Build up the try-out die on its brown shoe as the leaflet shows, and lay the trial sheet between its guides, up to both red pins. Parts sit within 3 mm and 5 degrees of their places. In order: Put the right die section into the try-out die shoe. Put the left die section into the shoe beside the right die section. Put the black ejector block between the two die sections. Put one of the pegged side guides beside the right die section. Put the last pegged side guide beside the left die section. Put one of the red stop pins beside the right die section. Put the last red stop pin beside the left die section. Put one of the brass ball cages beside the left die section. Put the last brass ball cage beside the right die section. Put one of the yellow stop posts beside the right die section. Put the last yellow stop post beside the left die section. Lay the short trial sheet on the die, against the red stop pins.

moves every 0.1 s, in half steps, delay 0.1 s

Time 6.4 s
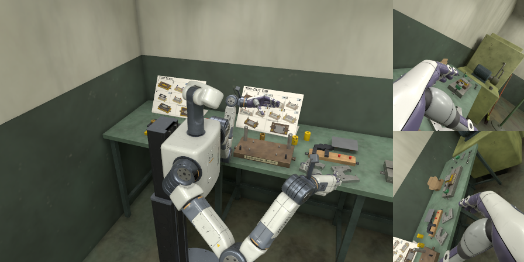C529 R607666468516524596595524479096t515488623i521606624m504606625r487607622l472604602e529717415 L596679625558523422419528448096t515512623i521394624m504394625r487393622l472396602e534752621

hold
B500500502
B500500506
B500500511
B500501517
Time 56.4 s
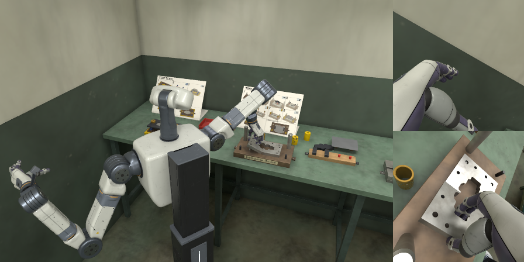C529 R581749651475596511589528464035t516522625i524573626m507573625r490543556l478542551e576641593 L329679498499524597596528494096t515512623i521394624m504394625r487393622l472396602e381752464

R497496499496500489500t502530491i498482495
hold
hold
hold
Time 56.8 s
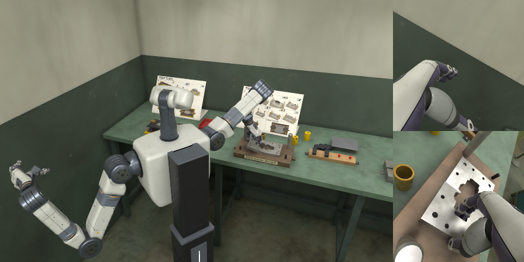C529 R581750652481598508591521463035t516522625i524572626m507572625r490543556l478542551e576642595 L329679498499524597596528494096t515512623i521394624m504394625r487393622l472396602e381752464

hold
hold
R499488496499500498500
R498488494
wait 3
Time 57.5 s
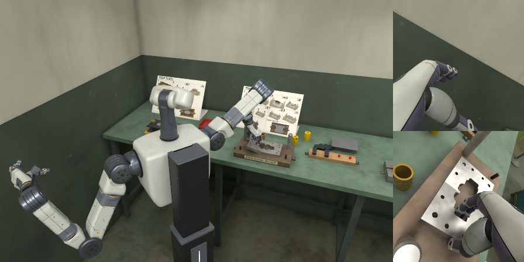C529 R581750651481598508591521463035t516522625i524572626m507572625r490543556l478542551e575642595 L329679498499524597596528494096t515512623i521394624m504394625r487393622l472396602e381752464

R497492499497502493500
R498496501496502489500
R496502501494502485500
R496504500491500482500
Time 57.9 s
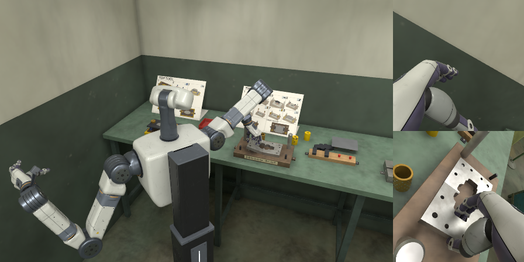C529 R581751651487599506591515462035t515522625i523572626m507572625r490543556l478542551e574644598 L329679498499524597596528494096t515512623i521394624m504394625r487393622l472396602e381752464

R494506500490500480500
R494508500492500479500
R494508500493500481500
R496502500494500485500
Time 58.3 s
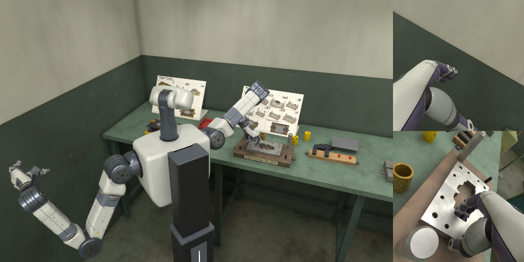C529 R581754651499600500592501461035t515521625i523572626m507572625r490543556l478542551e572647603 L329679498499524597596528494096t515512623i521394624m504394625r487393622l472396602e381752464

hold
Rt503532490i499483495m498481491
hold
hold
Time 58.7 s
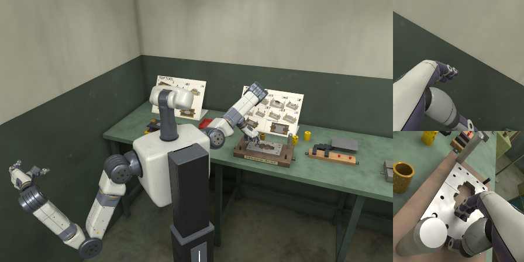C529 R581754652503600499592497461035t515521625i524571625m507572625r490543556l478542551e571649605 L329679498499524597596528494096t515512623i521394624m504394625r487393622l472396602e381752464

R497498499t502525493i499487496m499486494
Rt501509498i499496499m500495498
R497498499500500500500t500499500i500501500m500501500
R499498498t500497500i500503500m500503500
Rt500495500i500505500m500504500
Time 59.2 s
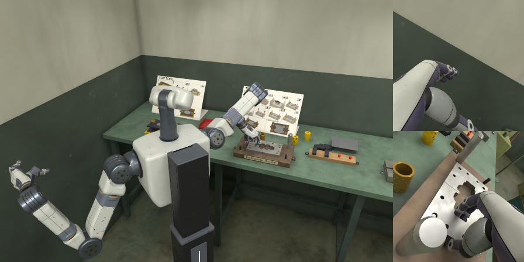C529 R581754652503600499592497461039t515519625i524573625m507574625r490543556l478542551e571649605 L329679498499524597596528494096t515512623i521394624m504394625r487393622l472396602e381752464

Rt500490499i500510500m500510500r500498503l500498504
Rt500493499i500506500m500507500r500497504l500499503
Rt500497500m500503500r500500505l501498506
R500498500r500499504l501500503
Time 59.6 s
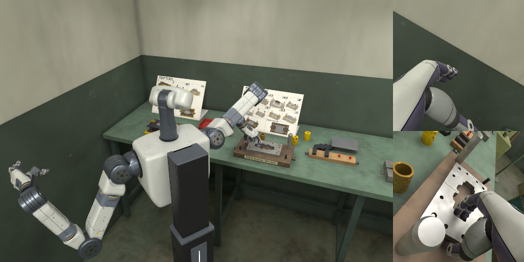C529 R581754651503600499592497461055t515511624i524582625m507582625r490541559l478540553e571649605 L328679498499523597596528494096t515512623i521394624m504394625r487393622l472396602e381752464

R500484500r500500502l500500503
R500464500t500501500r500500502l500500502
R499442498r500500502
R499426498r500500502
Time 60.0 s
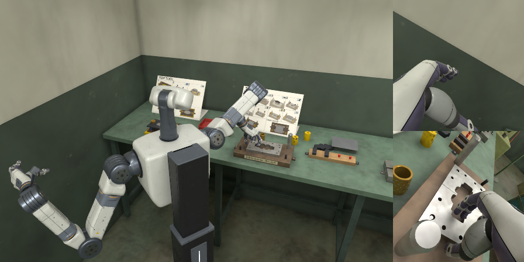C529 R581751652503600499592497461054t515512625i524581625m507581625r490541563l478540557e571647604 L329679498499524597596528494096t515512623i521394624m504394625r487393622l472396602e381752464

R498412501r500500502l501500501e484440470
R500404500r500500502e483440466
R500400500e484444463
R500402500l500499501
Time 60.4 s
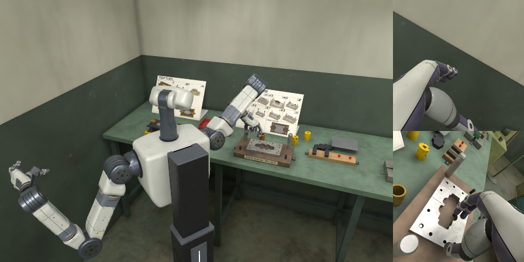C529 R580733651503600499592497461054t515512624i524581625m507581625r490541565l479540559e568635598 L329679498499523597596528494096t515512623i521394624m504394625r487393622l472396602e381752464

R500408500
R500416500
R500436500
R500456500
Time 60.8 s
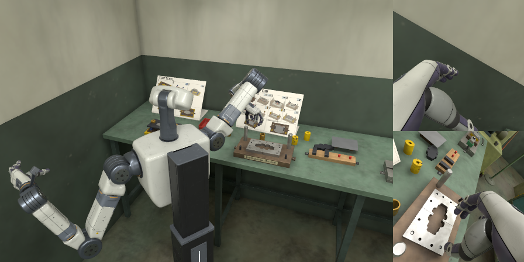C529 R580713651503600499592497461054t515512624i524581625m507581625r490541566l479539560e566626590 L329679498499523597596528494096t515512623i521394624m504394625r487393622l472396602e381752464

R500480500
hold
R501500502
hold
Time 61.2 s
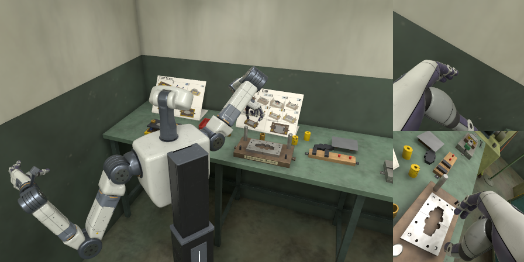C529 R580707651503600499592497461054t515512624i524581625m507581625r490541566l479539560e565623588 L329679498499523597596528494096t515512623i521394624m504394625r487393622l472396602e381752464

R500500500
hold
R500502500
R501502502
hold
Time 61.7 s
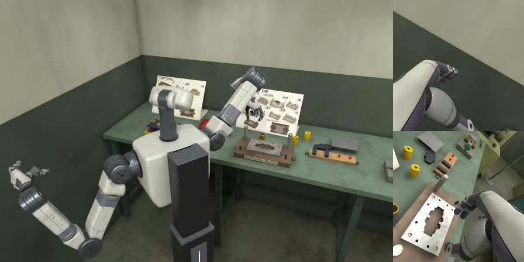C529 R580707651503600499592497461054t515512624i524581625m507581625r490541566l479539560e565624588 L329679498499523597596528494096t515512623i521394624m504394625r487393622l472396602e381752463

hold
hold
B502498496
B507492485
B513482469
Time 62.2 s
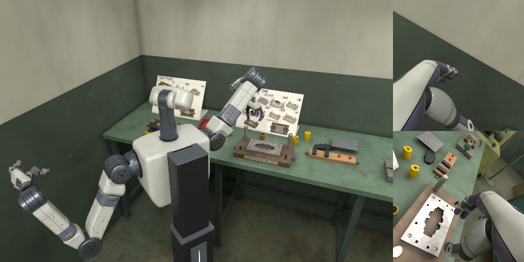C529 R583707650503600499591496460054t515512624i524581625m507581625r490541566l479539560e567624588 L328679501501523597596528493096t515512623i521394624m504394625r487393622l472396602e381752467

R505506507 B520473453
B527467441
B532464434
B535463430
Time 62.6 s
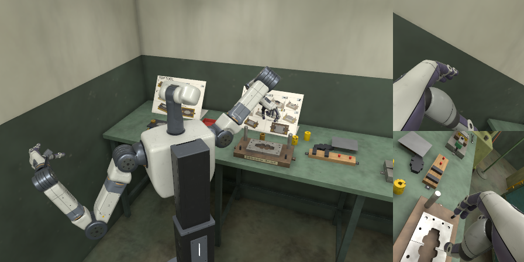C529 R608708648503600499585497448054t515512624i524581625m507581625r490541566l479539560e580624588 L335679535514523596594528479096t515512623i521394624m504394625r487393622l472396602e381752488

B536466431
B534471437
B529478448
B523485461
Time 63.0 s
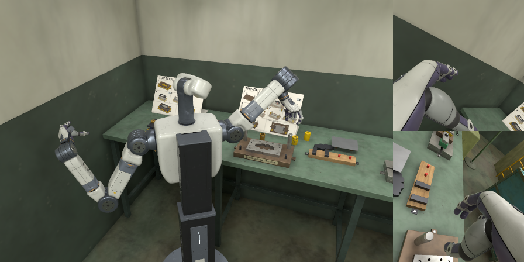C529 R638708640502600498573497432054t515512624i524581625m507581625r490541566l479539560e600624585 L349679583533524591588528461096t515512623i521394624m504394625r487393622l472396602e385752528

B514491477
R495494494
hold
hold
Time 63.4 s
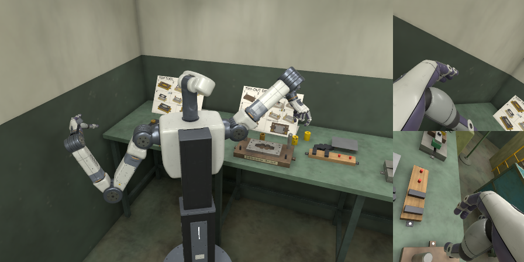C529 R646708636502600498569497428054t515512624i524581625m507581625r490541566l479539560e606624584 L353679596538524590586528456096t515512623i521394624m504394625r487393622l472396602e388752543

hold
hold
hold
hold
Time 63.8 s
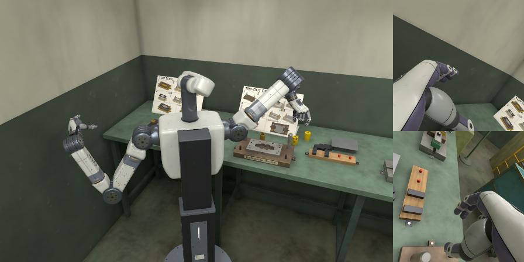C529 R645708636503600498569496428054t515512624i524581625m507581625r490541566l479539560e606624584 L353679595538524590586528457096t515512623i521394624m504394625r487393622l472396602e388752543

hold
hold
hold
hold
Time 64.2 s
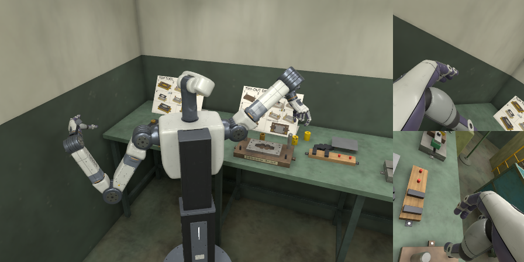C529 R645707636503600498569497428054t515512624i524581625m507581625r490541566l479539560e606624584 L353679595538523590586528457096t515512623i521394624m504394625r487393622l472396602e388752543

hold
R504498499501498501500
R509496497501496504500
R513496496501492507500
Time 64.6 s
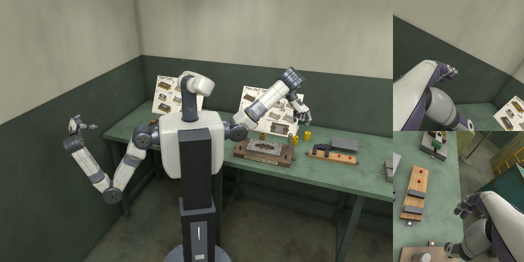C529 R646707636501600498570498429054t515512624i524581625m507581625r490541566l479539560e607624583 L353679596538523590586528457096t515512623i521394624m504394625r487393622l472396602e388752543

R518496496503488509500
R523496495504486510500
R527494493506484511500e517516463
R530494493507480513500e520520458
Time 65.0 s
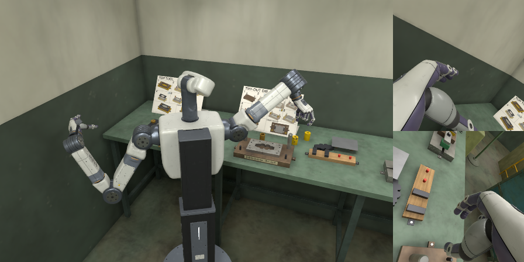C529 R650706635494600501577505436054t515512624i524581625m507581625r490541566l479539560e609626577 L353679596538523590586528457096t515512623i521394624m504394625r487393622l472396602e388752543

R534496489508476514500e520522455
R536500488507472516500e520526455
R538502488507468516500e522532454
R540504486507466513500e523536455
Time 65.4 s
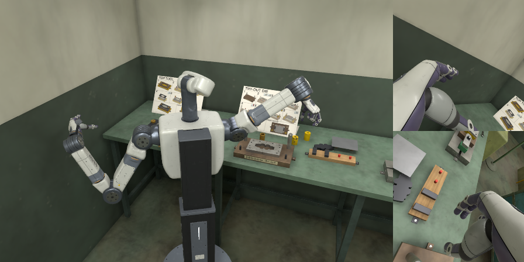C529 R657706633482598503587518454054t515512624i524581625m507581625r490541566l479539560e614632568 L353679595538523590586528457096t515512623i521394624m504394625r487393622l472396602e388752543

R543506486508462511500e522540454
R543512486508460511500e522548456
R541518488510456510500e523554458
R540522489508454509500e523556464
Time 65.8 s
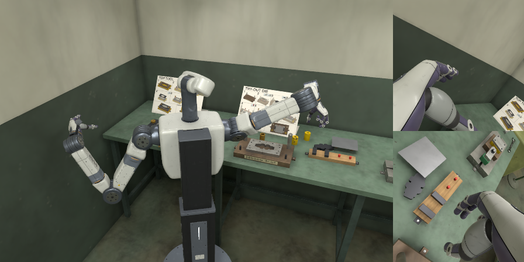C529 R666708630472596503594528482054t515512624i524581625m507581625r490541566l479539560e619642559 L353679595538523590586528457096t515512623i521394624m504394625r487393622l472396602e388752543

R538526493507450504500e522558471
R538528499507448502500e520562475
R535530502507446499500e519562482
R532532508506446494500e517562489
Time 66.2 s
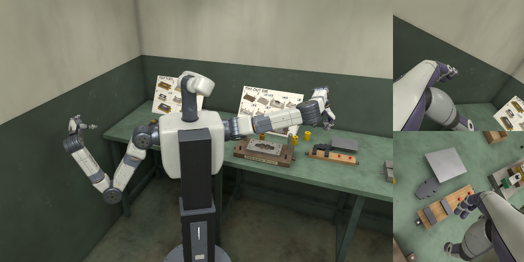C529 R674714629470595497593530520054t515512624i524581625m507581625r490541566l479539560e623655554 L353679595538523590586528456096t515512623i521394624m504394625r487393622l472396602e388752543

R531532512506446492500e517562497
R529530519504446490500e514560503
R528530523503446486500e511558506
R526526527503448483500e511550514
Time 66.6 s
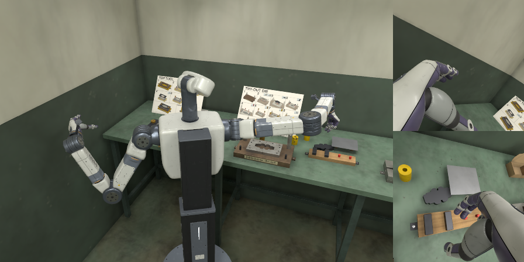C529 R680720632478597491582524552054t515512624i524581625m507581625r490541566l479539560e626665553 L353679595538523590586528457096t515512623i521394624m504394625r487393622l472396602e388752543

R525520531503450480500e508548514
R524516536503452480500e507546518
R522510537502454479500e507536524
R522508537500456477500e505534523
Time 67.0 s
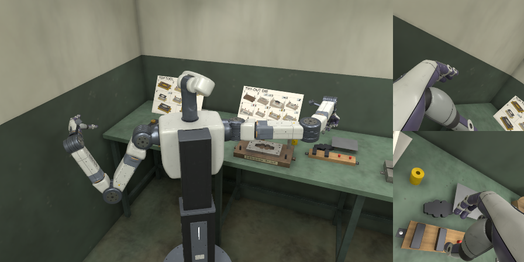C529 R687724640498599487557511581054t515512624i524581625m507581625r490541566l479539560e628677558 L353679595538523590586528456096t515512623i521394624m504394625r487393622l472396602e388752543

R519502537500460475500e504528521
R519496537500462475500e503524523 Le497502500
R518494533500466477500e502518525
R517492531500472480500e500512520
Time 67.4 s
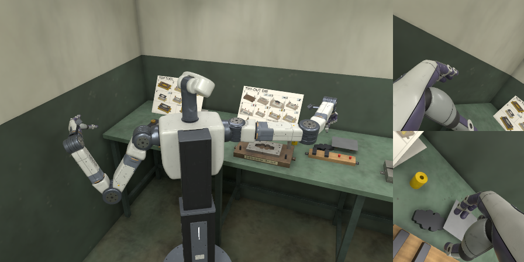C529 R691724647517598489536504593054t515512624i524581625m507581625r490541566l479539560e629682562 L353679595538523590586528457096t515512623i521394624m504394625r487393622l472396602e387752543

R515492527500476480500e501510518
R514490523499480482500e501512518
R511488520499482484500e500508514
R507492516499486487500e501506513
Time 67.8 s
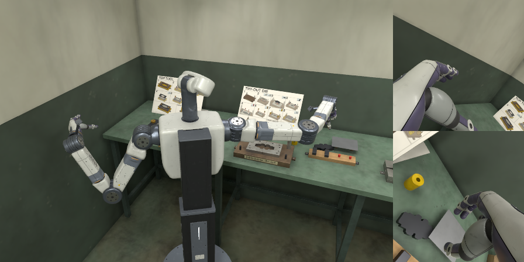C529 R695722653531595493520501598054t515512624i524581625m507581625r490541566l479539560e629684567 L353679595538523590586528457096t515512623i521394624m504394625r487393622l472396602e388752543

R505494511500490492500
R504496507500494494500
hold
hold
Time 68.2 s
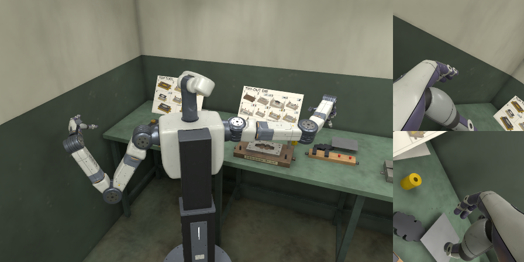C529 R696721655537593495513500599054t515512624i524581625m507581625r490541566l479539560e629685569 L353679595538523590586528457096t515512623i521394624m504394625r487393622l472396602e388752543

hold
Rt500498500i499502500m499497499
Rt500492501i497510501m498484492
Rt499483500i494518500m498469475
Rt500480499i494518499m500468460
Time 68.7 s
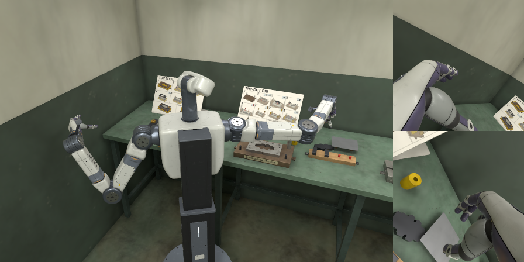C529 R696720655537593495513500599059t515503625i521592626m503562614r490541566l479539560e629685569 L353679595538523590586528457096t515512623i521394624m504394625r487393622l472396602e388752543

Rt500484498i494513498m504481461
Rm501494481
Rm500499491
Rm500500496
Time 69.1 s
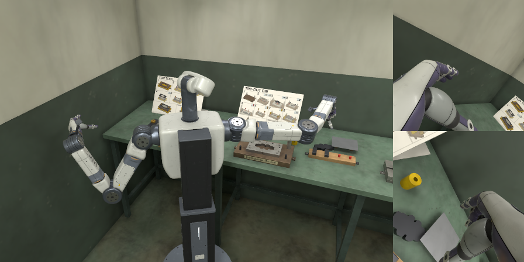C529 R696720655537593495513500599070t515488623i515604624m506543578r490541566l479539560e629685569 L353679595538523590586528457096t515512623i521394624m504394625r487393622l472396602e388752543

hold
hold
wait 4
R500514500t500510501i500495501
R500532500i500489501
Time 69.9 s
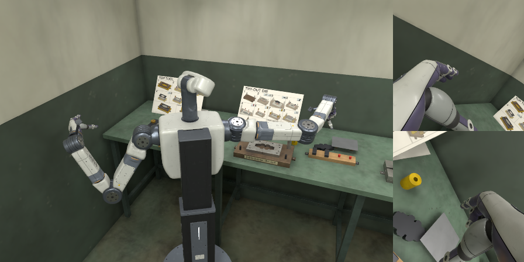C529 R696721655537593495513500599070t515488623i515603624m506543574r490541566l479539560e629685568 L353679595538523590586528457096t515512623i521394624m504394625r487393622l472396602e388752543

R500554500t500508501i500495500
R500570500t500506500
R501584499t500502500i500500499
R501588499t500510501i500491501m500500499r500500499l500500499
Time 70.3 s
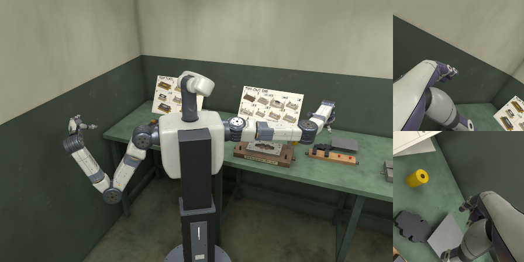C529 R696733655537593495513500599055t515500624i515596625m506543574r490541566l479539560e629685568 L353679595538523590586528457096t515512623i521394624m504394625r487393622l472396602e388752543

R500586500t500502500i500498500m499500500r500499500l500501500
R499574501t500499500i499500500m500500501
R499558499t500497500i500502500m500500501
R500538497
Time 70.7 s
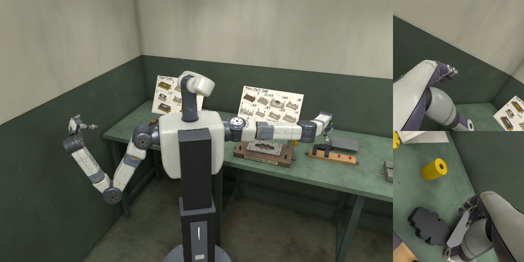C529 R696749655537593495513500599049t515503625i515592625m506543574r490540566l478539560e629685570 L353679595538523590586528457096t515512623i521394624m504394625r487393622l472396602e388752543

R500520500r500501500l500499500
hold
hold
hold
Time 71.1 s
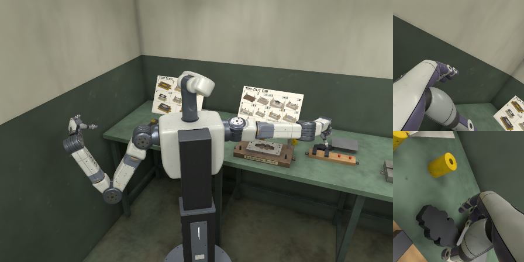C529 R696754655537593495513500599051t515502625i515592626m506543575r490540566l478539560e629685572 L353679596538523590586528457096t515512623i521394624m504394625r487393622l472396602e388752543

R500516500t500503500i500497500e500508506
R499534501501500501500
R499540501t500503500i500497500
R500536500t500499500i500501500
